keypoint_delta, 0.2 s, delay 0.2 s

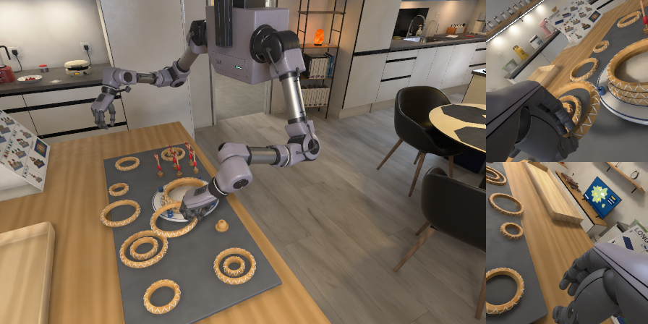R -607 547 1200, 0 100 0, -40 0 -92, 23, tips 15 28 124, 22 66 125, 5 66 125, -11 40 66, -27 38 59. L -142 618 675, -14 99 0, 99 14 -9, 6, tips 16 -38 123, 22 -59 125, 5 -59 125, -12 -43 56, -28 -40 51. Base. Camera 1583, 0 53 85, 100 -1 0

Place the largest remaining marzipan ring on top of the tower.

R500500500502500505498500497t500499500i500500500m500500500r500500500l500500500 L496491605492498507506500515t502483493i499512496m500509496r500501500l500500500 B500500500
